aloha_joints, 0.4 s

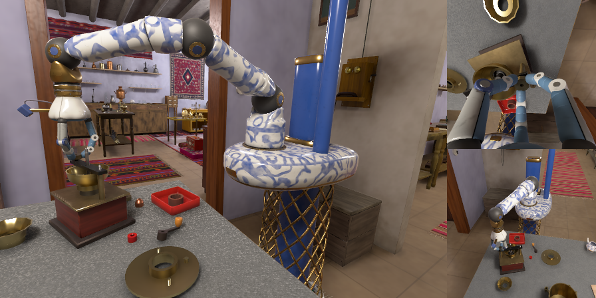R joints -15 61 -52 61 46 77 87, 651 -86 976, -1 2 -100, -47 -88 -1, 19, tips 0 -16 146, 14 8 146, -18 9 146. Torso joints 573. Base. Camera 641 644 1140, -52 -83 -22, -85 53 4
[-0.255, 1.064, -0.906, 1.065, 0.799, 1.345, 1.524, 0.13, 0.000, -0.016, 0.146, 0.014, 0.008, 0.146, -0.018, 0.009, 0.146, 0.573, 0.000, 0.000, 0.000]

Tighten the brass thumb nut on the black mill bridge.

[-0.295, 1.116, -1.040, 1.073, 0.923, 1.396, 2.372, 0.03, 0.000, -0.001, 0.138, -0.007, 0.000, 0.134, 0.002, -0.003, 0.134, 0.573, 0.000, 0.000, 0.000]
